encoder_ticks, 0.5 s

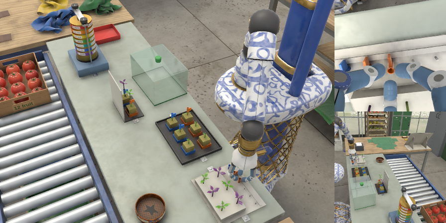R joints -48 39 5 108 -6 33 6, 338 352 42, 1 0 -100, 62 79 0, 15, tips 0 -16 146, 14 8 146, -14 8 147. Torso joints 545. Base. Camera 909 907 1105, -32 -64 -70, -90 44 0
1504,2491,2106,3276,1974,2426,2111,15,0,-16,146,14,8,146,-14,8,147,545,0,0,2048

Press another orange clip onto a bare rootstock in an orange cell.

1501,2519,2102,3276,1970,2397,2114,16,0,-16,147,14,8,146,-14,8,147,545,0,0,2048
